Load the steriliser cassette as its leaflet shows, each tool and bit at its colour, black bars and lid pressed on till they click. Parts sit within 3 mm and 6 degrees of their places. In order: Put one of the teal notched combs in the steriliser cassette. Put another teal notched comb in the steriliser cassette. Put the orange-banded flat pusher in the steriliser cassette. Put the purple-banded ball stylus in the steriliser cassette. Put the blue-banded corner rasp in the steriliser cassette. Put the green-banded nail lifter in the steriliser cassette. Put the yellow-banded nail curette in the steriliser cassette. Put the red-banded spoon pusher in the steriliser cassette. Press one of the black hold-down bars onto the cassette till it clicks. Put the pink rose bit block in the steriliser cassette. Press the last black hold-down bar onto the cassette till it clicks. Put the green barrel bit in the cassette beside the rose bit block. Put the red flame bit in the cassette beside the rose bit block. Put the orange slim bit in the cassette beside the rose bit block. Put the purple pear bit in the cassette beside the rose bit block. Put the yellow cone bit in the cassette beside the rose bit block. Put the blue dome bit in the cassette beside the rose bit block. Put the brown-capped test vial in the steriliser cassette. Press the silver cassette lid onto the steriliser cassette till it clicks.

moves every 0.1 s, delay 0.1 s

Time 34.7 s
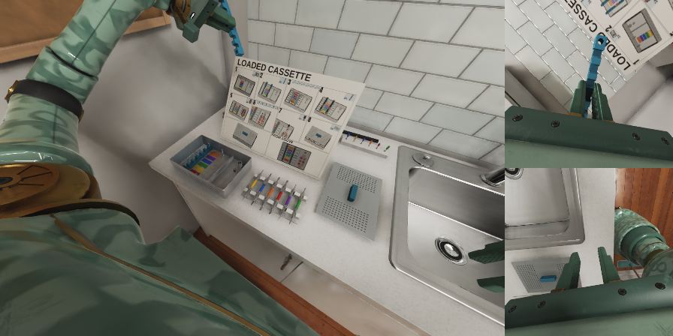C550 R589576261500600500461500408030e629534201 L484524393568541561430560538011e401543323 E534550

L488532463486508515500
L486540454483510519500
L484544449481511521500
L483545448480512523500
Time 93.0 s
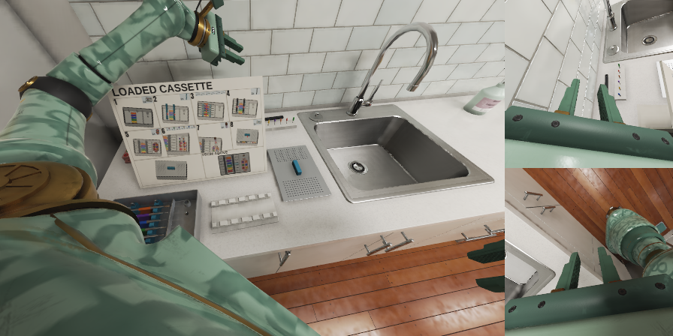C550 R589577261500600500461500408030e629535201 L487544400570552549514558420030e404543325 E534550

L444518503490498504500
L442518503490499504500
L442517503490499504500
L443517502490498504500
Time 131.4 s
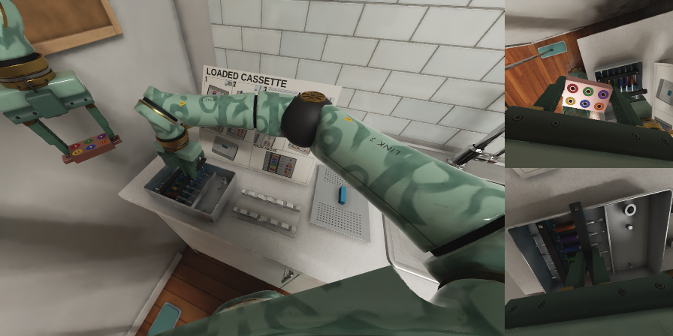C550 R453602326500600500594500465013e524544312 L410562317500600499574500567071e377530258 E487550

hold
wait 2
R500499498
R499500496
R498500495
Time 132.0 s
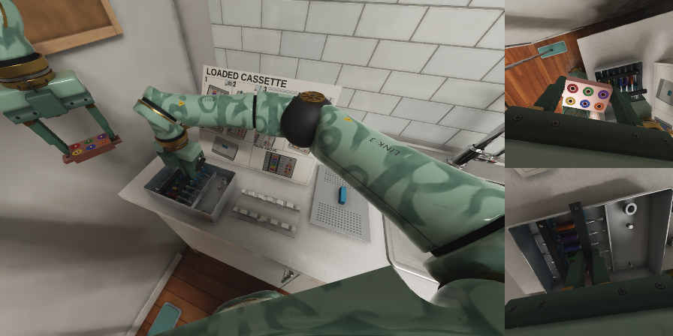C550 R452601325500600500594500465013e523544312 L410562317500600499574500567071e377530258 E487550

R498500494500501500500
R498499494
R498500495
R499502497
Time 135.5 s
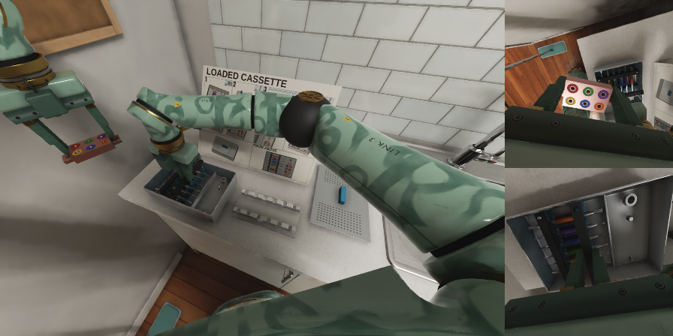C550 R451601323500600500593500464013e523544312 L410562317500600499574500567071e377530258 E487550

R501505499
R500505499
R500505499
R500505500
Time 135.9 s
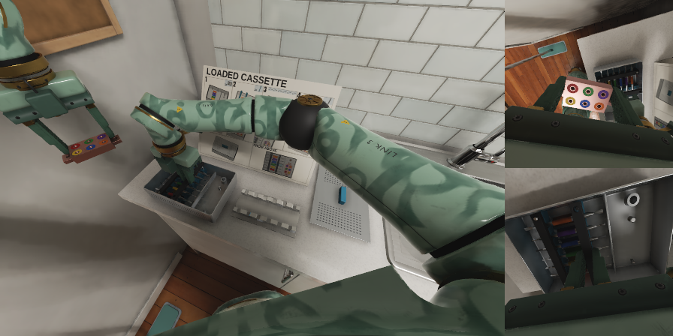C550 R451603323500600500593500464013e523545312 L410562317500600500574500567071e377530258 E487550

R501505500
R501505499
R500505499
R500505499
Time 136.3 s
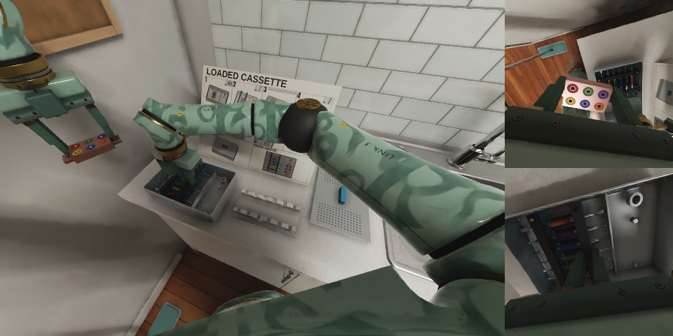C550 R451606323499600500593501464013e523547311 L410562317500600499574500567071e377530258 E487550

R501506500
R501505500
R501505499
R500504499
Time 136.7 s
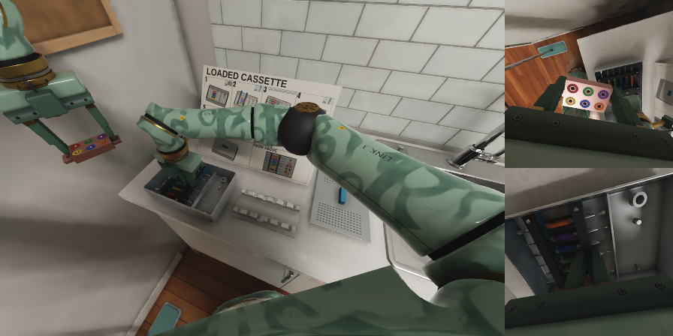C550 R451609323499600500593501464013e523548311 L410562317500600499574500567071e377530258 E487550

R500499500
R500499499
hold
R501500499
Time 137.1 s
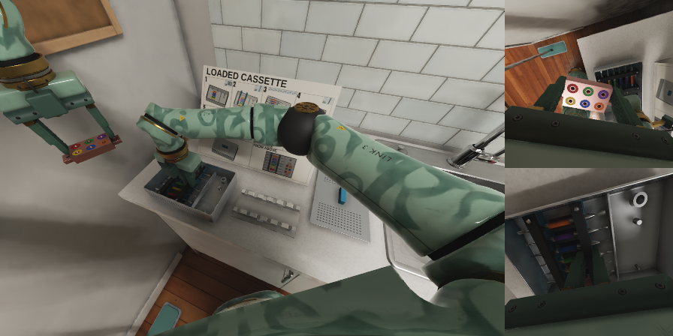C550 R451608323499600500593500464013e522548311 L410562317500600499574500567071e377530258 E487550

hold
hold
R501505499
R501510499
R501512499
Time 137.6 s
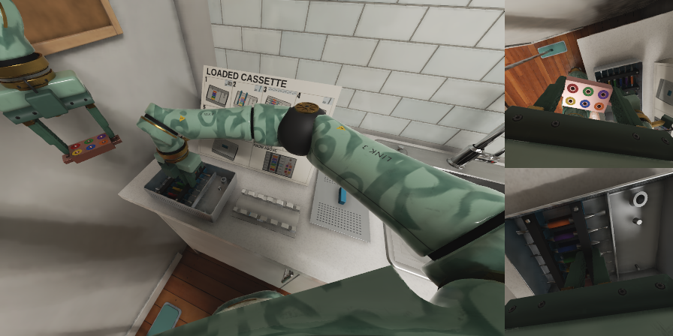C550 R451609323499600500593501464013e523548311 L410562317500600500574500567071e377530258 E487550

R501513499499500499500
R501514499
hold
hold
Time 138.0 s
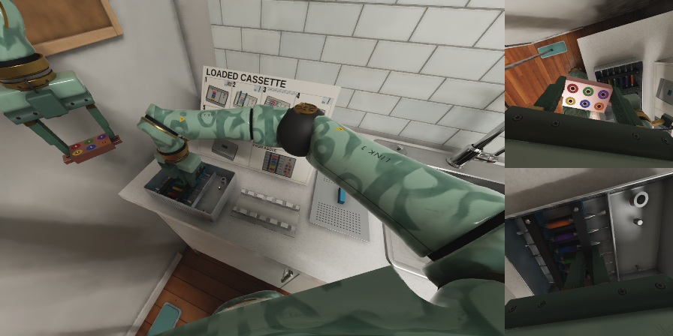C550 R450609324499600501593501464013e522548311 L410562318500600500574500567071e377531259 E487550

R501513499
R501508499
R501503499
R501501499
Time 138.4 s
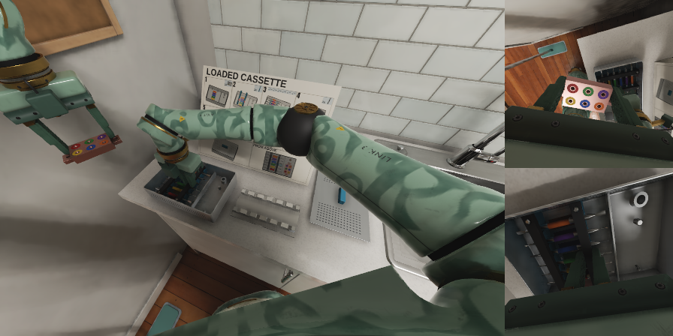C550 R451609323499600500593501464013e522548311 L410562317500600500574500567071e377531258 E487550

R501500499
hold
hold
R501500499499500500510
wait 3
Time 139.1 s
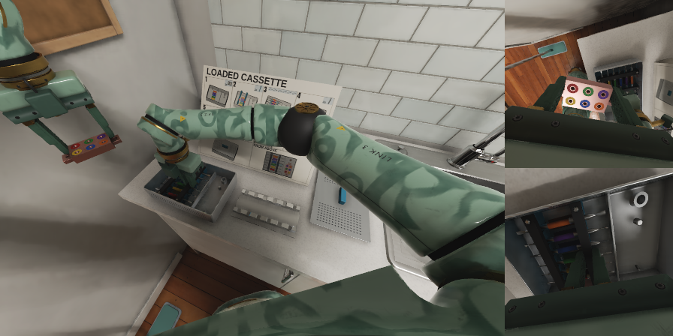C550 R451609323499600500593501464013e523548311 L410562317500600500574500567071e377530258 E487550

hold
hold
R501492499500501500500 L507503499500498500500
R503479498500503500500 L518511498500496500500
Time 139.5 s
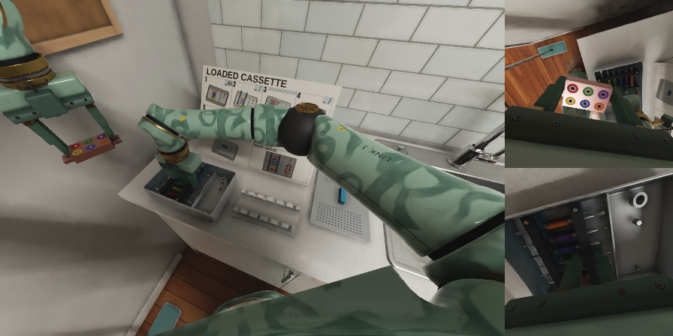C550 R451609323500600499593500464023e523548311 L410562317500600500574500567071e377530258 E487550

R516472496500506500500 L531520497500493500500
R536475491500511500500 L543527496500490500500
R552483487500515500493 L551532496500488500500
R560492485500516499500 L553534496501488500500
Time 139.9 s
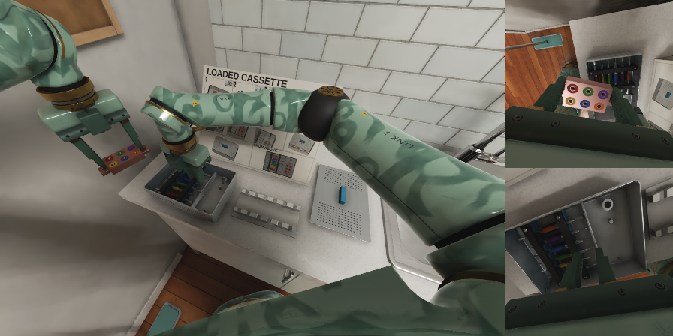C550 R461598320499600500588501452023e532543316 L425572317499600499565501576071e380533262 E487550

R561498485499515499500 L552533495501488499500
R561500484499515499500 L552534495500487499500
R562500484499516499500 L552534495500487499500
R563500484499516499500 L551532495501488500500e530520522
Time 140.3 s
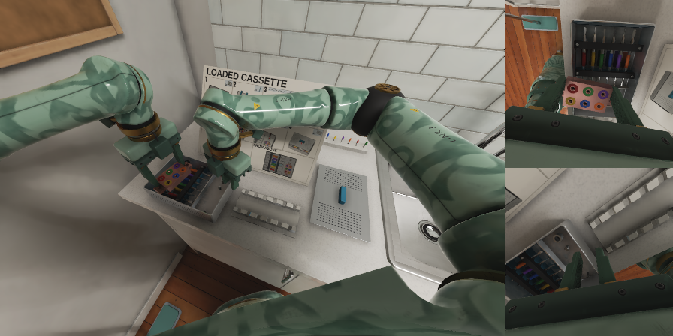C550 R488597314499600501575501433016e557544321 L448587315500600499549501587071e389540272 E487550

R562500484499516499500e559509489 L544527496501490500500
R561501483499516499500e559508484 L533520497500492499500
R561501484499516499500 L519513498500495499500
R562501486499516499500 L508505499
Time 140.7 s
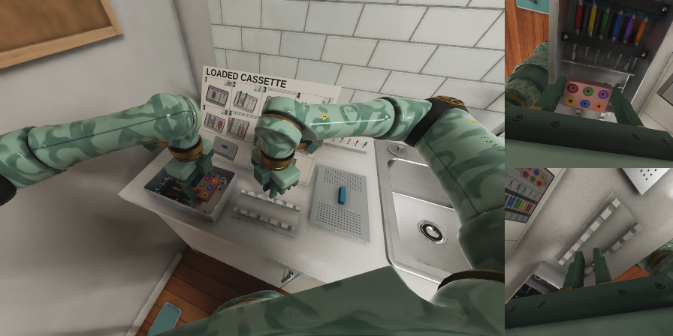C550 R514598308499600500557501418016e583547317 L464599314500600499536501593071e400547280 E487550

R562500494499515499500
R561501505499515498500
R559501518500516498500
R556501528500516499500
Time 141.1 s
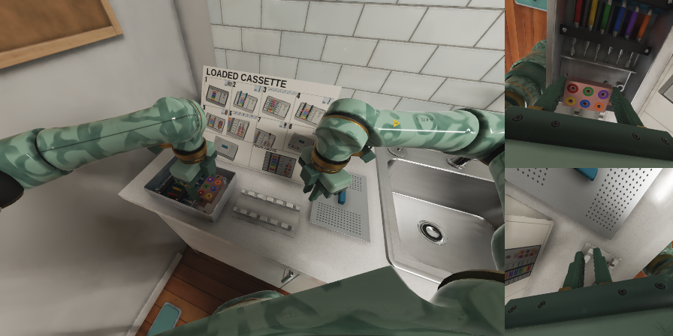C550 R541598308500600500536500407016e610547302 L466599314500600500536500593071e402548281 E487550

R552500535500516499500
R549500540500516499500
R547501543500516499500
R545501545500515499500
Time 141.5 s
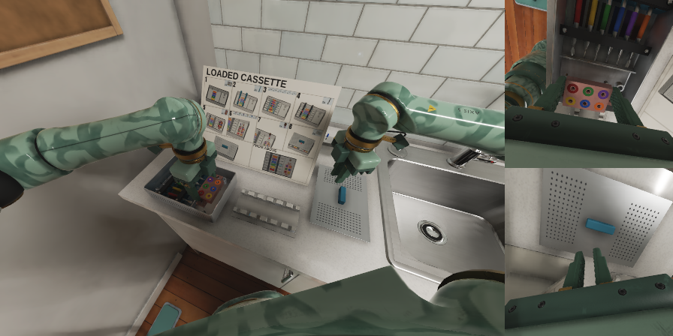C550 R562598324500600499513499401016e623543287 L466599314500600500536500593071e402548281 E487550

R544501546501515499500
R544501546501516499500
R544501546501516499500
R544501546501516499500
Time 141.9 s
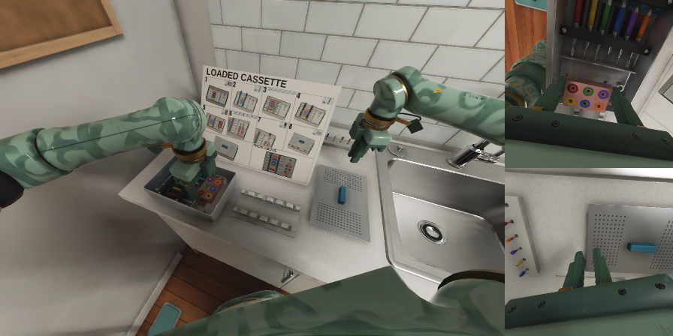C550 R581598344500600499489499401016e624543286 L466599314500600500536500593071e402548281 E487550

R543501546501516499500
R542500544501515499500
R537500538501512499500e483497521
R528501529
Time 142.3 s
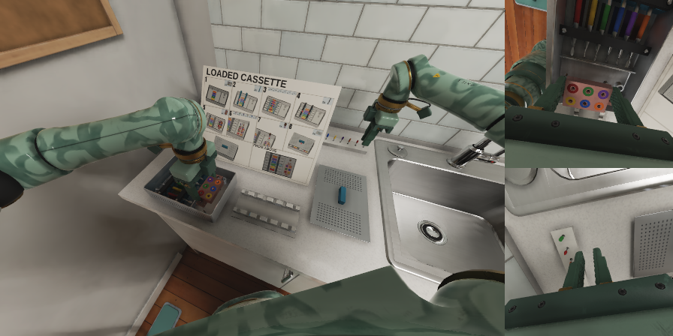C550 R599599364499600499467498405016e619544293 L466599314500600500536500593071e402548281 E487550

R517500518501502499500
R508500507
hold
hold
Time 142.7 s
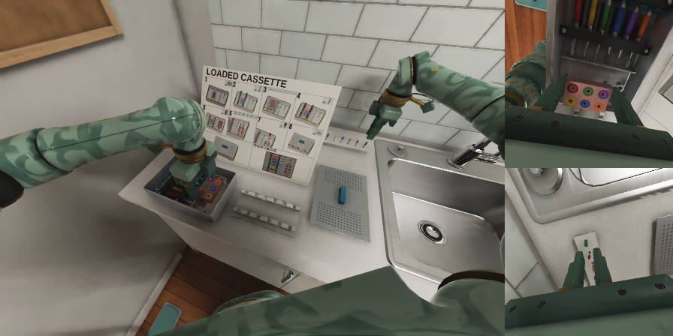C550 R605599370500600499464499407016e614543299 L466599314500600499536500593071e402548281 E487550

hold
L499500499
L498502498500499500500
L498503497
L498504498
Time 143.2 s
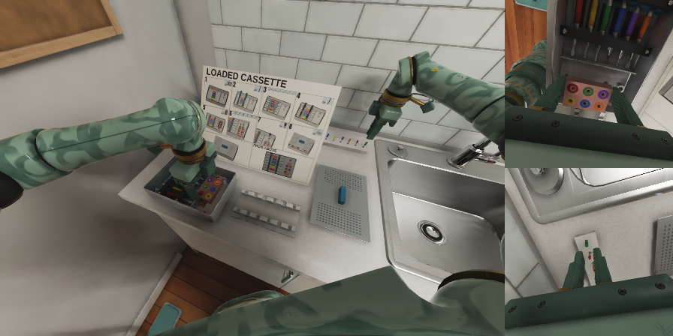C550 R605599370500600499464499407016e614543299 L465600314500600499535500594071e402548281 E487550

L499505499
L500505500
L500505500
L500505499
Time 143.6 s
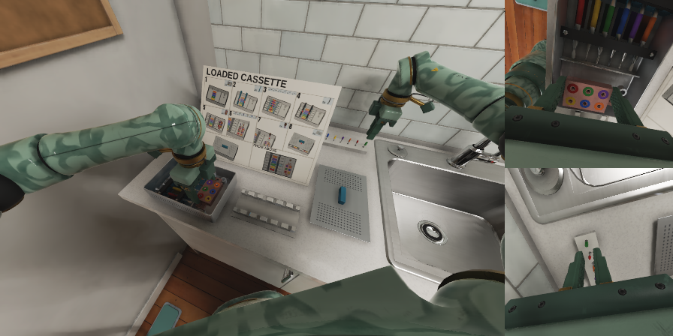C550 R605599370500600499464500407016e614543299 L465602314500600499535501594071e401550280 E487550

L500505499
L500504499
L500504499
L500505499
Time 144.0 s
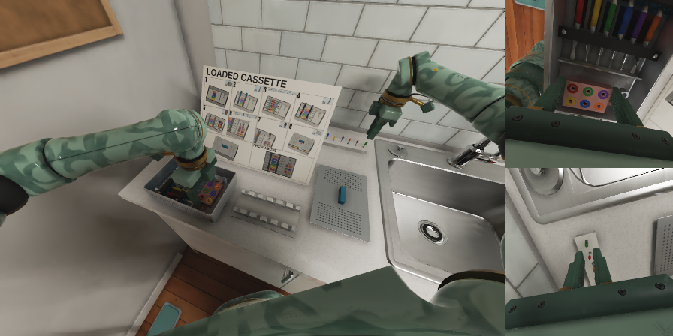C550 R605599370500600499464500407016e614543299 L465605314500600499535501594071e401552280 E487550

L500505500
L500505500
L500505499
L500504499
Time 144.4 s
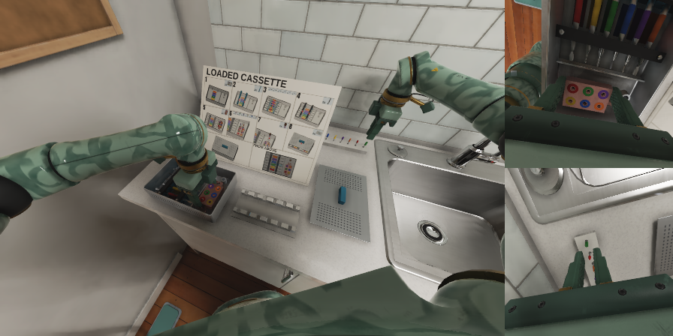C550 R605599370500600499464500407016e614543298 L465607314500600499535501594071e402553280 E487550

L500504499
L500505499
L500505500
L500505499
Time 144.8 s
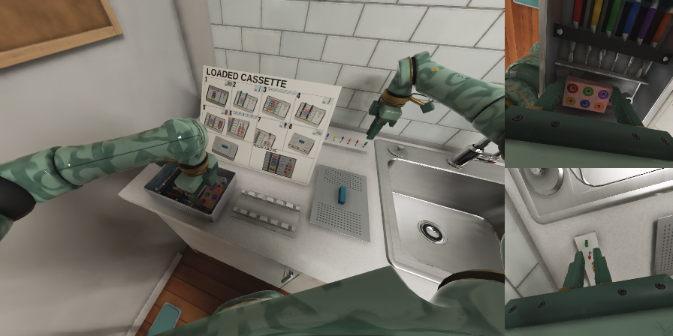C550 R605599370500600499464500407016e614543299 L465610314500600499535501594071e402555279 E487550

L500504499
L500504499
L500504499
hold
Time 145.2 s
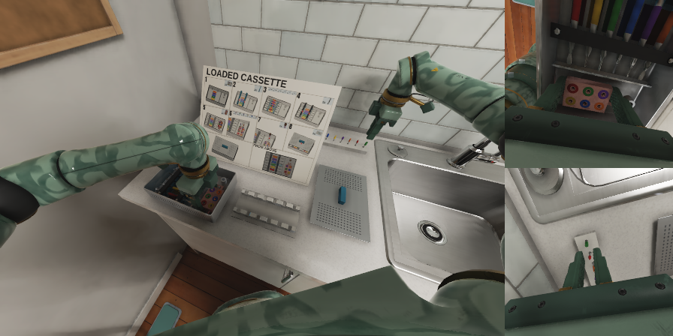C550 R605599370500600499464500407016e614543299 L465612314500600500535500594071e402557279 E487550

hold
R500510501 L501499499500500500510
R500521503 L500500499500500500507
R500522502
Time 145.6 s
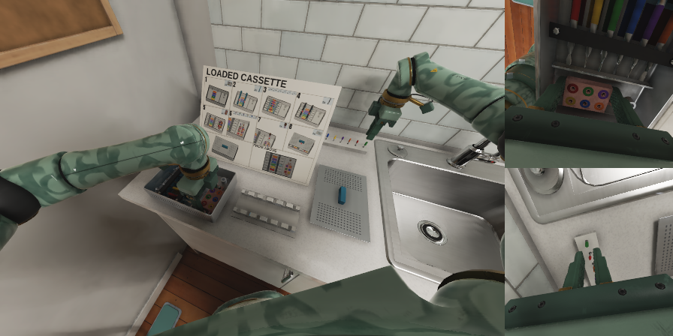C550 R605601371500600499464500407016e613544299 L465613314500600500535501594073e402557279 E487550

R500517500 L500497500
R500511499 L500485500
R500508499501500500484 L498472500
R500504500 L490462502
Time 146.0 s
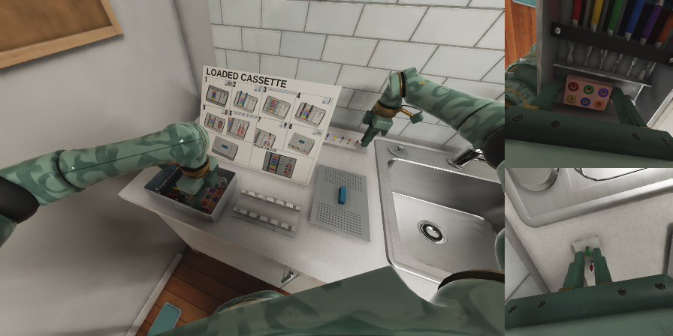C550 R605609371500600499464499407016e612547300 L465610314500600499535501594078e402555279 E487550

R500501500 L481457503
L468462506
L457470508
L452474509
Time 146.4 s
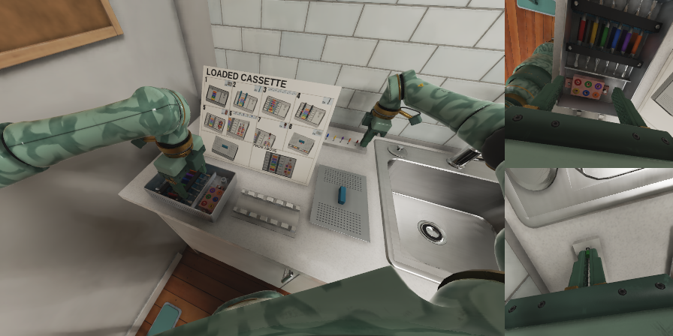C550 R605610372500600500464500407005e612548300 L456594315500600500535500594078e395543277 E487550

L452476509e478490481
L452476509e480491481
L451476509e482489482
L452476509e486489485
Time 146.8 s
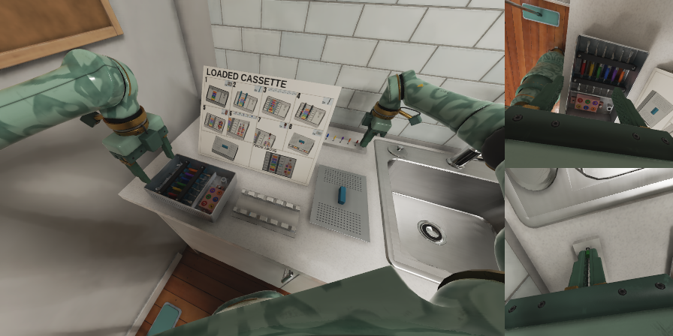C550 R605610372500600500464500407005e612548300 L435583319501600500535500594078e385539268 E487550

L455477508
L463481506
L473486505
L486493503
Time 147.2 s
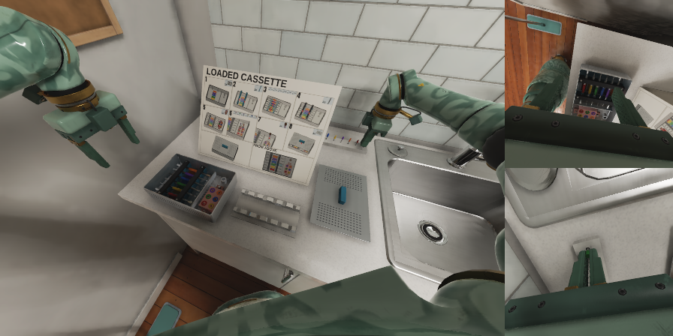C550 R605610371500600500464500407005e612547300 L416573322501600500535500594078e380534262 E487550

L495498501
hold
hold
R500487499
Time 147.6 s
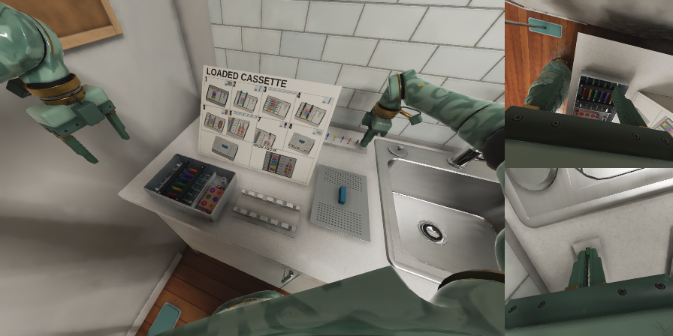C550 R605610371500600500464500407005e612547300 L412571322501600500535500594078e379533261 E487550

R498472498500499500500
R490463490500494500500
R480463479499488500500
R469475467499485500500
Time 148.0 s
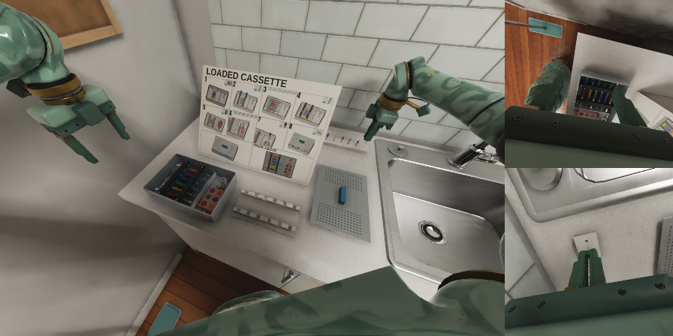C550 R603600370500600501468501405005e615543297 L412571322500600500535500594078e379533261 E487550

R460490459499483500500
R457498455499483500500
R456501454499483501500
R455501454499482501500
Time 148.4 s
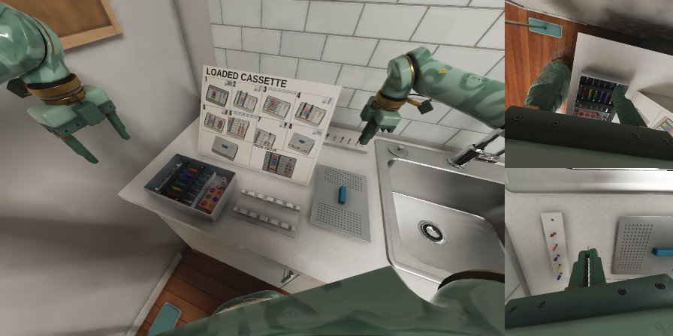C550 R588593353502600501491501400005e622541289 L412571322500600500535500594078e379533261 E487550

R456501454499482501500
R456502454498482501500
R455502455498482501500
R453501457499483501500e492501512
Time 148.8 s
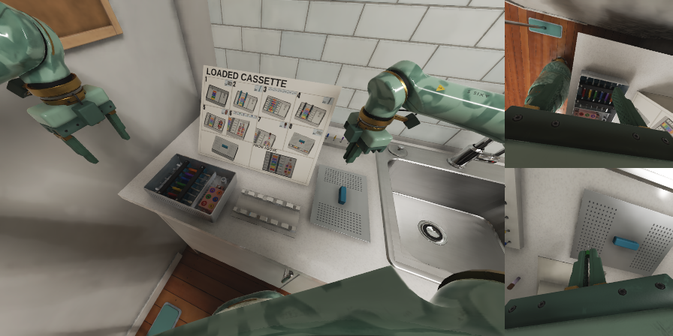C550 R569594333501600501518501402005e624541287 L412571322500600500535500594078e379533261 E487550

R450501461499483501500e483502522
R446502469499482501500e471504533
R442502477499482501500
R438502485499482501500
